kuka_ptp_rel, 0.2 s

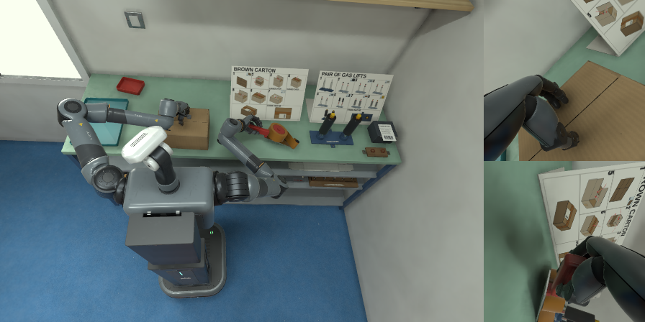R joints 14 47 -31 118 -12 -102 22, 514 -371 917, -10 -77 -63, 99 -11 -1, 16, tips 13 29 123, 25 59 125, 6 64 126, -13 57 119. L joints 97 57 -100 122 53 -58 88, 554 12 960, 0 1 -100, -97 23 0, 54, tips 17 -13 123, 27 -83 124, 6 -85 124, -16 -86 121. Torso joints 620. Base. Camera -320 -156 2044, 49 -10 -86, -5 -100 8

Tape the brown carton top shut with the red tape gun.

R: PTP_REL {A1 1.00, A2 2.39, A3 2.76, A4 1.59, A5 1.56, A6 -1.98, A7 -4.10}
R: GRIP(1.1)
R: SET_thumb({thumb_x 1.4, thumb_y 0.0, thumb_z 0.1})
R: SET_middle({middle_x 0.0, middle_y -1.3, middle_z -1.2})
R: SET_ring({ring_x 0.3, ring_y -1.1, ring_z -0.5})
L: GRIP(60.2)
